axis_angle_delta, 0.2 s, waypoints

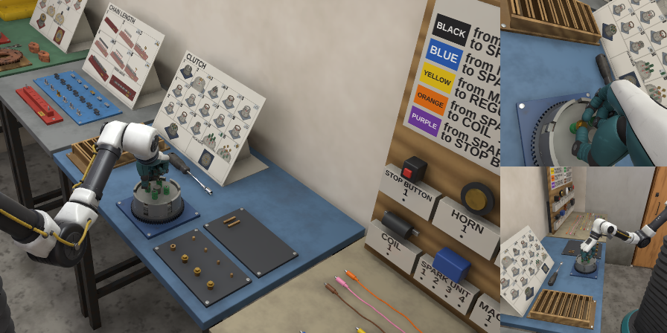R 541 -294 949, -7 -3 -100, 97 21 -8, 2, tips 17 34 107, 18 59 108, 6 43 74, -10 40 66, -21 39 60. Base. Camera -544 -845 1852, 80 20 -57, 28 -96 7

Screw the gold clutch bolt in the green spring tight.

position: 0.1 0.1 0.0; rotation: 0.03 0.00 1.00 24.5; gripper: 0.0; thumb: 0.0 -0.2 0.0; index: 0.1 -0.5 0.0; middle: 0.0 0.0 0.0; ring: 0.0 0.0 -0.1; little: 0.0 0.0 0.0
base: 0.0 0.0 0.0
